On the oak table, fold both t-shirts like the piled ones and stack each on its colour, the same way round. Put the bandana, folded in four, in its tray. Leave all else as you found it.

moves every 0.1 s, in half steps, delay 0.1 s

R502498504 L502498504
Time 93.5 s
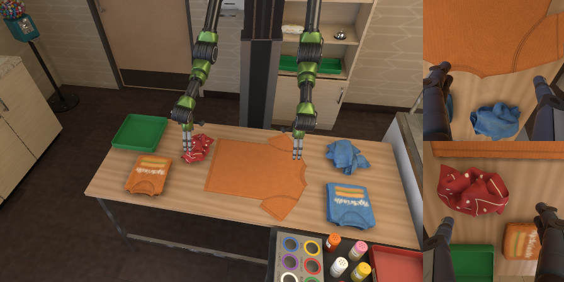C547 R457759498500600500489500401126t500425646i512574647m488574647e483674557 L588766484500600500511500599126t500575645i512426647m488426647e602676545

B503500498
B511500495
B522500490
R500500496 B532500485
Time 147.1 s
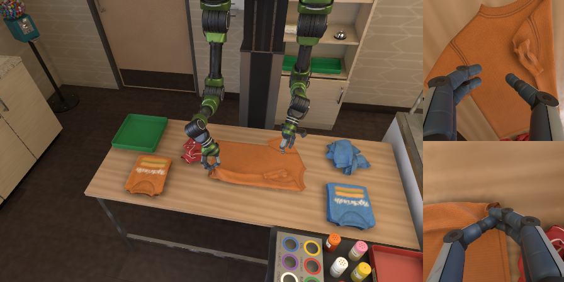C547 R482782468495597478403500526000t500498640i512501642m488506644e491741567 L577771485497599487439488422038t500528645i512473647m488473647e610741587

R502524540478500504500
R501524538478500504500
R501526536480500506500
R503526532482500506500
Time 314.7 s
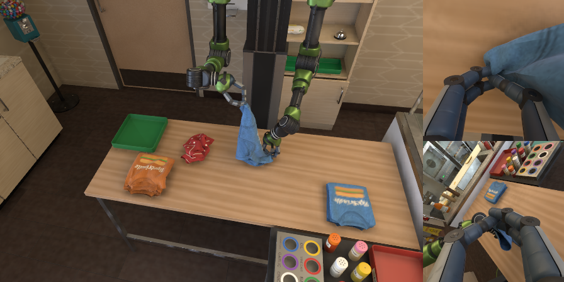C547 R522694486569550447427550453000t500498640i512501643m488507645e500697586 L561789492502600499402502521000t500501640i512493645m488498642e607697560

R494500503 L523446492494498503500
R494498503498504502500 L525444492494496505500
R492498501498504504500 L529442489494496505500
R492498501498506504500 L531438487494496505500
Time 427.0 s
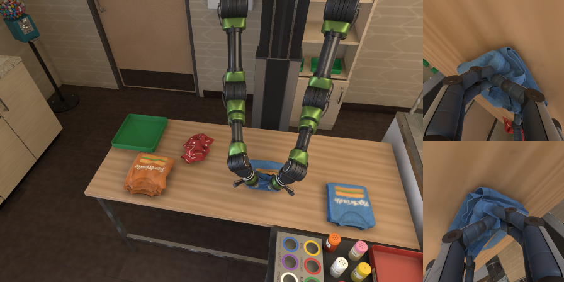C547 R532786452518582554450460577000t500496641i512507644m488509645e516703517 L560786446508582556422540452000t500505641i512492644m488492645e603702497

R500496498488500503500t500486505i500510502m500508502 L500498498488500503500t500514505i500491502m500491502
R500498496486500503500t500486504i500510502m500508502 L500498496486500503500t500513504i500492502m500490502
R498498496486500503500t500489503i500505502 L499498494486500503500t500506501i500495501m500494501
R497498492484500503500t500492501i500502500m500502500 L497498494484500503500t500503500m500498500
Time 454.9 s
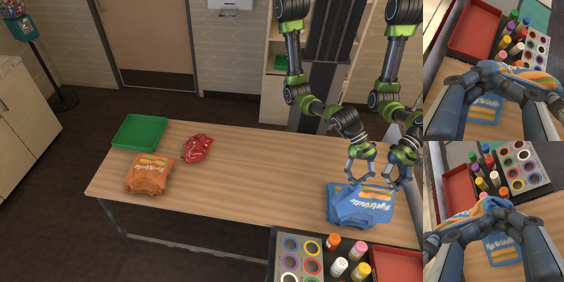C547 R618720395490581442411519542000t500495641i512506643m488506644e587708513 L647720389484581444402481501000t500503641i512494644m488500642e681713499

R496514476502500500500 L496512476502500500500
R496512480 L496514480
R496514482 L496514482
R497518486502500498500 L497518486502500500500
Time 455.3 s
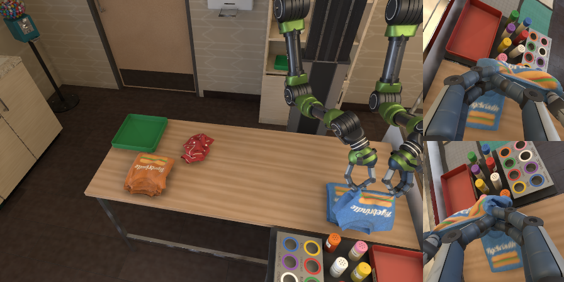C547 R617722391490581443411519542000t500495641i512506643m488506644e587707511 L647722385484581444402481501000t500503641i512494644m488500642e681712496

R497520488502500498500 L497520488
R497524490504500498500 L497524490502500500500
R497526492 L497526492504500498500
R497528494504500500500 L499528494
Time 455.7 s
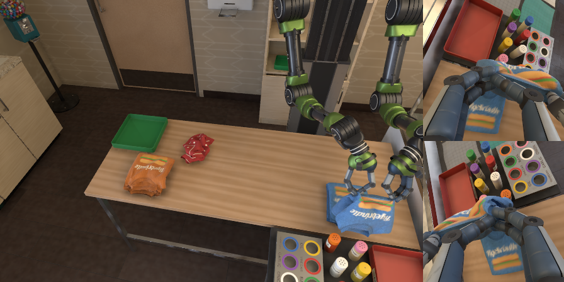C547 R617727389491582444412519543000t500495641i512506643m488506644e587705509 L646727382484582446402481500000t500503641i512494644m488500642e680711494

R498530498504500500500 L500528496504500498500
R500528502506500499500 L500528502506500499500
R501528508508500497500 L501528508508500499500
R501526514508500497500 L501526516508500497500
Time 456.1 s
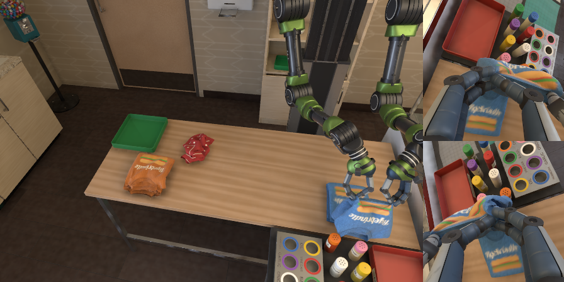C547 R617731388491584446412518543000t500495641i512506643m488506644e587705508 L646731381484584447402482500000t500503641i512494644m488500642e680711494

R502526520510500497500 L502526520510500497500
R504526526510500497500 L504526526510500497500
R505526530510500497500 L505526530510500497500
R507526534510500499500 L507526534510500497500
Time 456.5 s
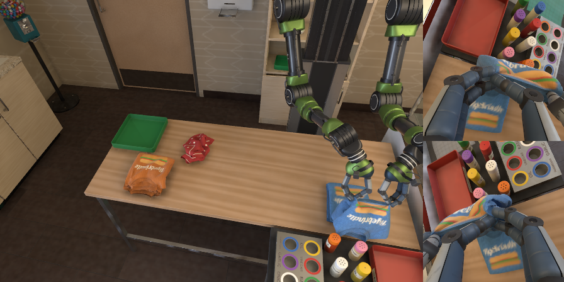C547 R618736391492587451412517544000t500495641i512506643m488506644e587706509 L647736384485587452401483499000t500503641i512494644m488500642e680711495

R507526537510500499500 L507526537510500497500
R508526539510500497500 L508528539510500497500
R508528541510500497500 L508528541510500497500
R508528541510500497500 L508528539510500497500
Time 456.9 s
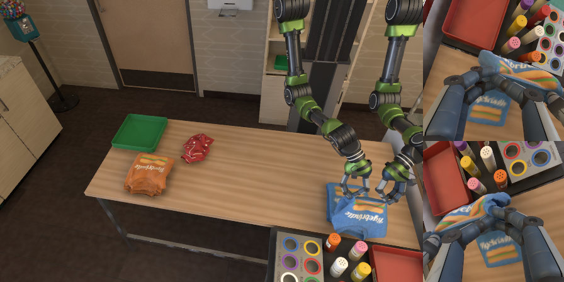C547 R619740395493589455412516545000t500495641i512506643m488506644e587707512 L648740389487589456401484498000t500503641i512494644m488500642e681712498

R508528539512500497500 L508528539512500497500
R507530537512500497500 L507530537512500497500
R507532537512498497500 L507530537512500499500
R507532537512498497500 L507532536512500499500
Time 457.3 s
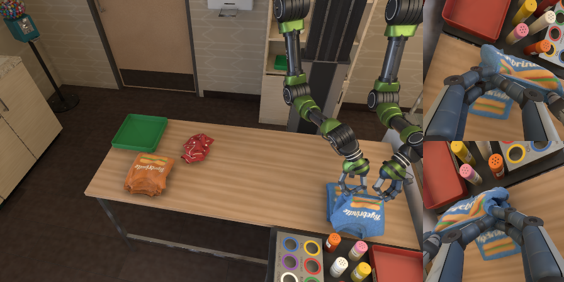C547 R620745401494592460412514546000t500495641i512506643m488506644e587709515 L650745395488592462401486498000t500503641i512494644m488500642e681714501

R507532537512500497500 L505532538512500497500
R505532538512500497500 L505532538510500497500
R505534538510500499500 L505532538510500497500
R505534536510500499500 L507534537512500497500
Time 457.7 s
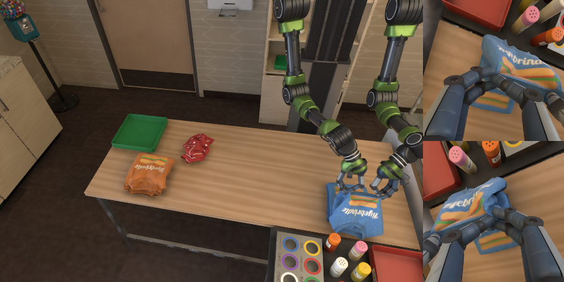C547 R622750407496594466412513546000t500495641i512506643m488506644e586710517 L651750400489594468401487497000t500503641i512494644m488500642e681715504

R507534537512500497500 L507534537512500497500
R507534537512500497500 L507534537512500497500
R508536539512500497500 L507536537512500497500
R508538539512500497500 L508538539512500497500
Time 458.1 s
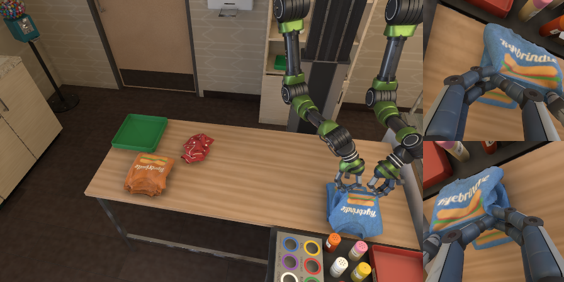C547 R623756413497596472412511547000t500495641i512506643m488506644e586711520 L652756406490596473401489496000t500503641i512494644m488500642e682715507

R508538541512500497500 L508540541514500497500
R508540541514500497500 L508538541514500497500
R508540541514500497500 L508538541514500497500
R508538539514500497500 L508538539512500497500
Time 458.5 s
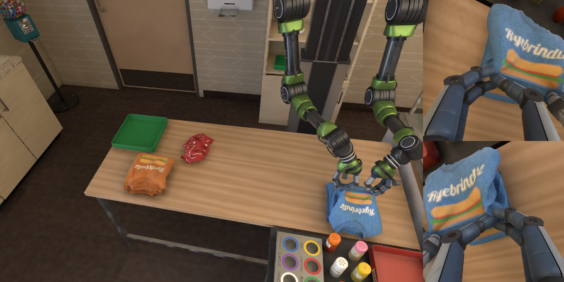C547 R624762419499598478413509548000t500495641i512506643m488506644e586712523 L653762412492598480401491495000t500503641i512494644m488500642e682716510

R507536537512500497500 L507536537512500497500
R507532536512498497500 L507534536512500497500
R507530536510498497500 L507530534510500497500
R505530534510500497500 L507530534510500497500
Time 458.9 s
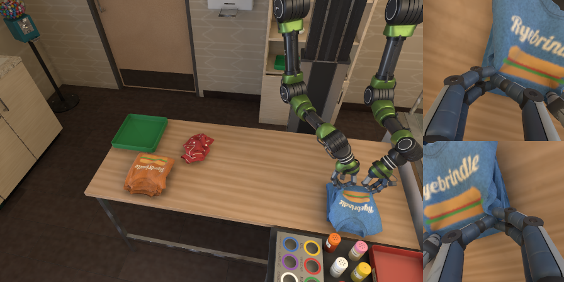C547 R626768425500599485413507548000t500495641i512506643m488506644e585713524 L655768418493599487400493495000t500503641i512494644m488500642e682717513

R505530534510500497500 L507528534510500497500
R505528532510500497500 L507528532510500497500
R504524528510500499500 L504524528510500499500
R504516520 L504516520
